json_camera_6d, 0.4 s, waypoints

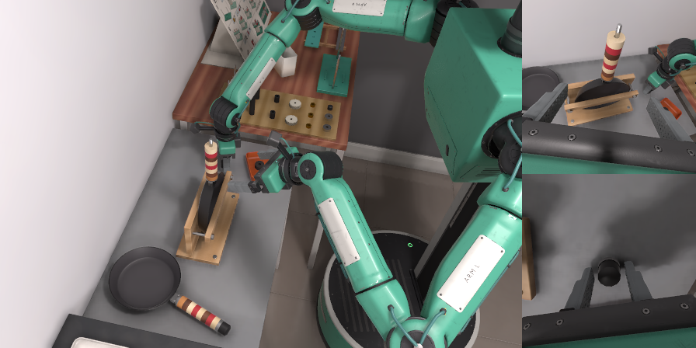R -113 -36 1533, -6 67 74, -16 -74 65, 42. L -28 -9 1126, -71 1 70, 56 -60 57, 110. Base. Camera 1145, 6 -67 -74
{"right": {"position": [-0.113, -0.036, 1.533], "rotation": [-0.985, 0.082, -0.153, -0.163, -0.740, 0.652], "gripper": 0.042}, "left": {"position": [-0.028, -0.009, 1.126], "rotation": [-0.426, -0.800, -0.423, 0.558, -0.600, 0.573], "gripper": 0.110}, "base": [0.000, 0.000, 0.000]}

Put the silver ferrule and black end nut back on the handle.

{"right": {"position": [-0.114, -0.030, 1.539], "rotation": [-0.985, 0.081, -0.155, -0.163, -0.740, 0.652], "gripper": 0.002}, "left": {"position": [-0.028, -0.009, 1.126], "rotation": [-0.426, -0.800, -0.422, 0.559, -0.600, 0.573], "gripper": 0.110}, "base": [0.000, 0.000, 0.000]}
